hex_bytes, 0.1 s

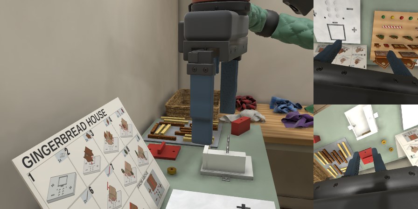R 175 130 904, 0 100 0, -41 0 -91, 30. L 71 106 341, 0 100 0, -43 0 -90, 110. Base. Camera 453, 0 25 97, 100 2 0

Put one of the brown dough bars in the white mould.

76377D8DA800800800CD37FA802803800800800000800800800
